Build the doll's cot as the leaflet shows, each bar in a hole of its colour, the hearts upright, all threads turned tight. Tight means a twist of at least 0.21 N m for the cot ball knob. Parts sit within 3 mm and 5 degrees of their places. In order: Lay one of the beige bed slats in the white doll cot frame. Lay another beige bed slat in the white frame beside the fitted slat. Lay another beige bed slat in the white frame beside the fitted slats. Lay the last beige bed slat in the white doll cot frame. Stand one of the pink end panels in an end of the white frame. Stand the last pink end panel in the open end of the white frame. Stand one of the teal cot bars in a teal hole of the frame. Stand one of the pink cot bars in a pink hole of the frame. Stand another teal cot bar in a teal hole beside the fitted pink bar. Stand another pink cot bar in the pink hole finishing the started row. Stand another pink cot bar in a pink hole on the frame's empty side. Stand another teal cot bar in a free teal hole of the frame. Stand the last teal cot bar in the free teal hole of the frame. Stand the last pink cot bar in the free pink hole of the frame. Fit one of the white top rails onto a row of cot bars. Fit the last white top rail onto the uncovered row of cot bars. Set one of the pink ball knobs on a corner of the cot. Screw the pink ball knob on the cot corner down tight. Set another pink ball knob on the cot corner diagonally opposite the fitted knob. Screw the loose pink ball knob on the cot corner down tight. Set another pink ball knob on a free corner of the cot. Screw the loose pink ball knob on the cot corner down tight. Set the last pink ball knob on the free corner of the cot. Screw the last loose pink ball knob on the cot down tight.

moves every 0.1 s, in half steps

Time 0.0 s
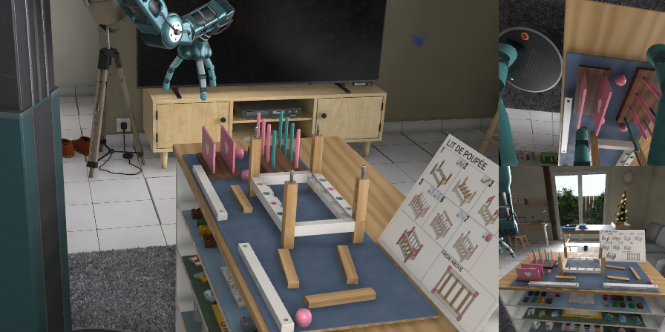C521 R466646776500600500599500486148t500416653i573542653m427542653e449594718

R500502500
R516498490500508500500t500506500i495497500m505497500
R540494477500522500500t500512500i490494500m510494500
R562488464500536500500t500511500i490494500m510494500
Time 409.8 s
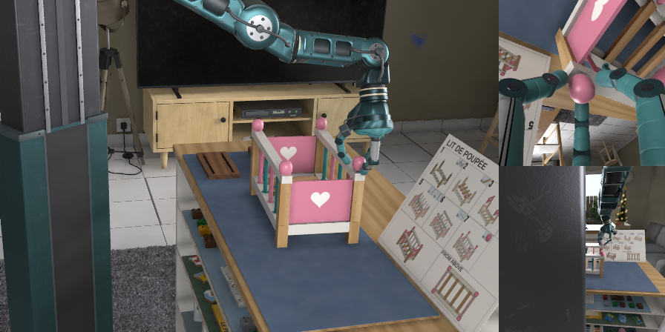C521 R569646634489596526465472589037t500473653i523513653m477513653e506570622

R504502501500388500500
R505502503500386500500
R505502503500386498500
R503502503502388498500
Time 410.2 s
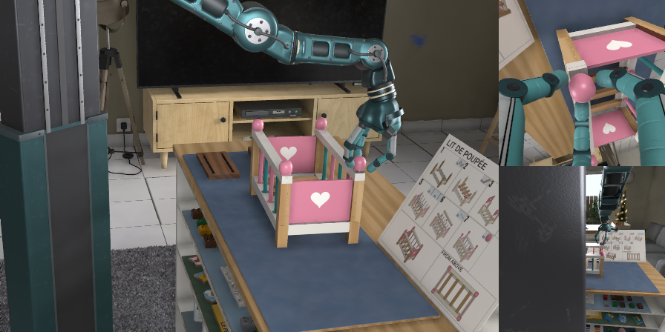C521 R569646634474596509409472532037t500473653i523513653m477513653e505572622

R501504504500396500500
R502504502500434500500
R504502499
hold
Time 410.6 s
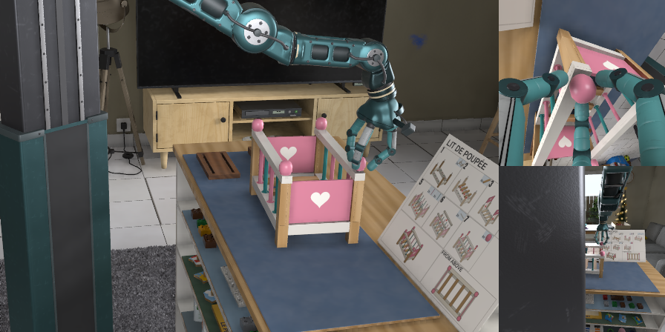C521 R569646634472596498404472495037t500473653i523513653m477513653e505572621

R502502498500500500500
R500502500
hold
Rt500504500i497498500m503498500
Rt500506500i495497500m505497500
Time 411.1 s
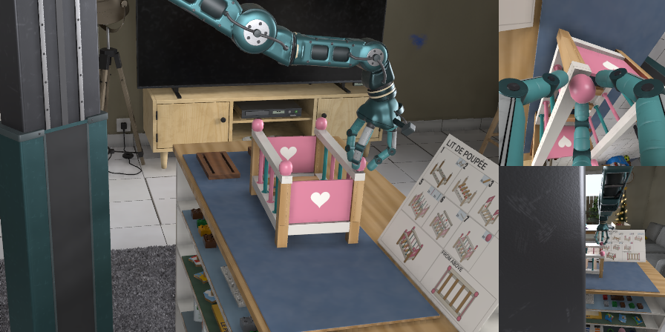C521 R569646634472596498404472494036t500474653i523513653m477513653e505572621

Rt500506500m505497500
Rt500502499i498499499m502499499
Rt500505498i494497497m506497497
Rt500509496i489494495m511494495
R500502500500506500500t500511495i486492493m514492493
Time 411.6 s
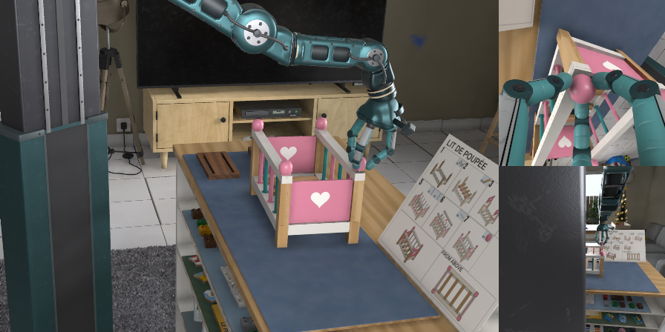C521 R569646634472596498404472495026t500479652i519511652m482511652e505572621

R500502498500534500500
R498502498500566500500
R497502497500592500500i488493494m512493494
R497502497500608500500
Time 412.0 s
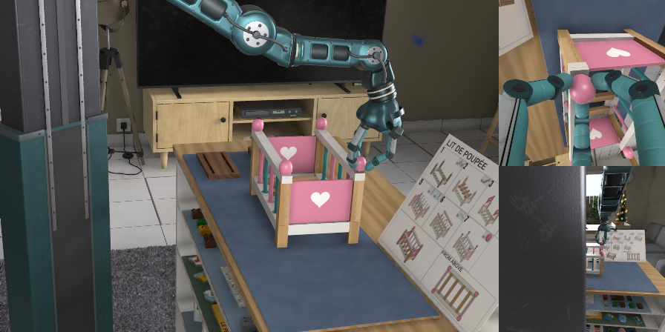C521 R569646634474596508408472527025t500479652i518510652m482510652e504573621

R495502497500616500500
R496502499500618502500
R496502501498616502500
R494502501498616502500
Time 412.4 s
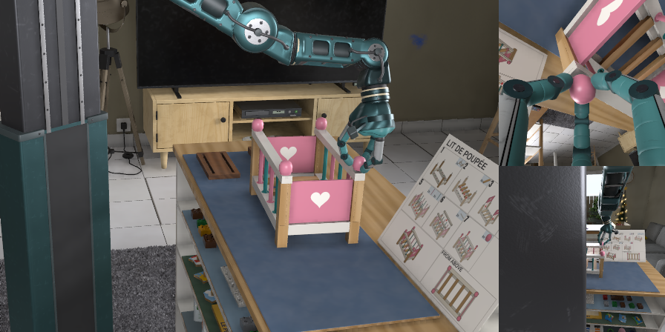C521 R569646634491596526470472591025t500479652i518510652m482510652e506571622

R495502503500618500500
R495502503500618500500
R497502505500616500500
R497502505500616502500
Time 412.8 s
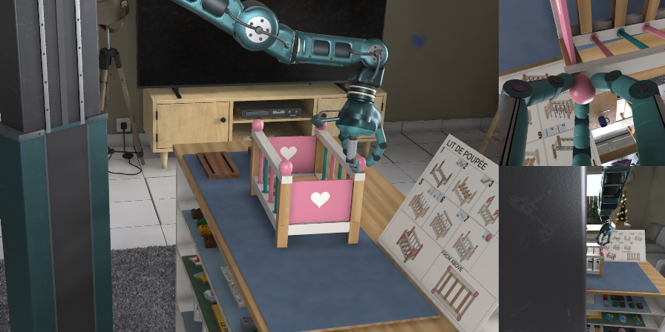C521 R568646634513596524542472586025t500480652i518510652m482510652e506571622

R499502504502616502500
R499502506502616500500
R501502506500616500500
R501502506500616500500
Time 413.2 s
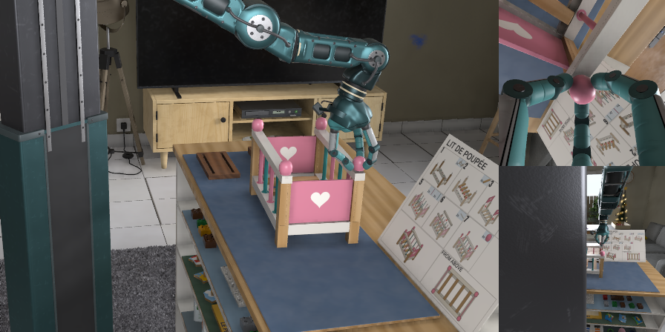C521 R568646634527596503595472513025t500480652i518510652m482510652e507569622

R503502505502618500500
R503502505502618500500
R505502503502616500500
R505502503500616500500
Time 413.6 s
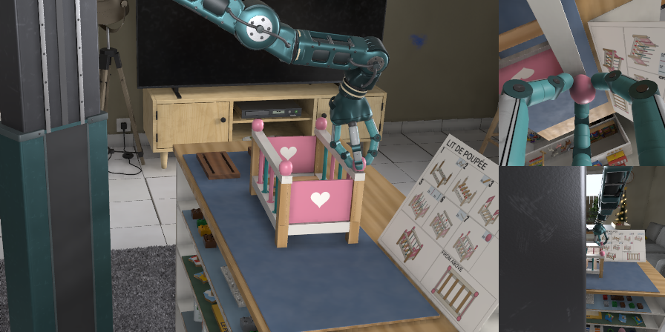C521 R568646635522596483577472443025t500480652i518510652m482510652e506571621

R506502501500616500500
R506502501500616500500
R506502499500616498500
R506502499500618498500
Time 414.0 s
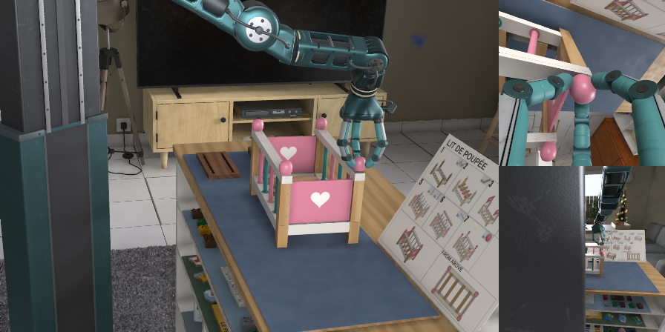C521 R569646635498596472495472404025t500480652i518510652m482510652e506571621

R503502497500616498500
R503502497500616500500
R503502495500618500500
R501502496500610500500
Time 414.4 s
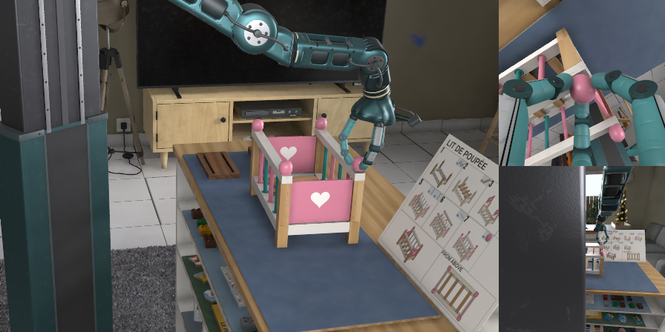C521 R569646635479596481430472434025t500480652i518510652m482510652e505573621

R502502498498568498500
R500502500498524498500
hold
hold
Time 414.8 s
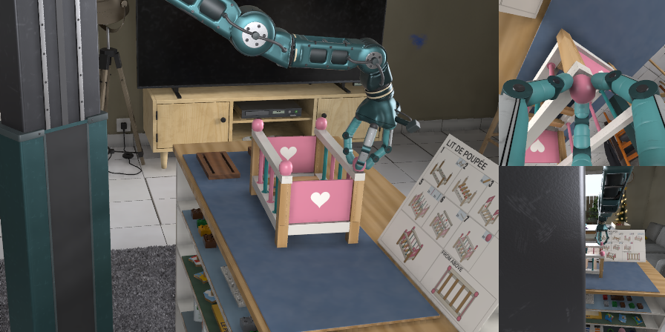C521 R569646634475596491409473469025t500480652i518510652m482510652e504574621

R500502500500494502500t500507497i491494496m509494495
R498502500500484502500t500502499i497498499m503498499
R498502500500448500500t500499500i501500500m499500500
R497502503500408500500t500499500i501501500m499501500
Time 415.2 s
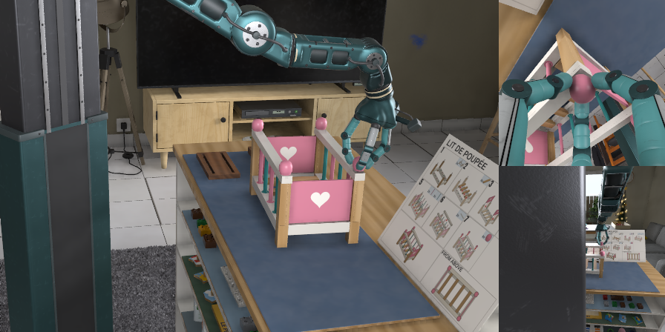C521 R569646634476596486416473452027t500478652i519511652m481511652e504574621

R497502503500390500500t500499500i502501500m498501500
R497502503500386500500t500498500i502501500m498501500
R498502500500386500500i502501500m498501500
R498502498500386500500
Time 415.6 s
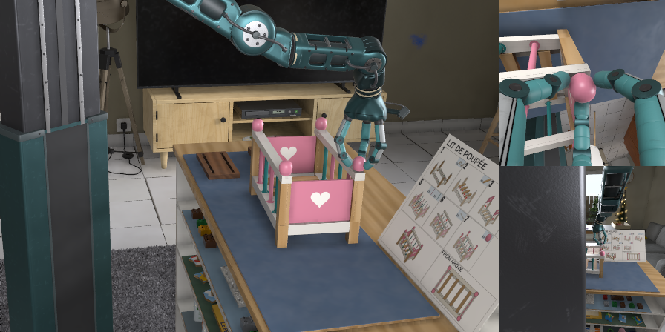C521 R568646635495596473480472406032t500476652i521512652m479512652e505573621

R498502498500388500500m499501500
R498502498500386500500t500499500m498501500
R500502498500386502500t500498500
R500502498500388502500i501501500
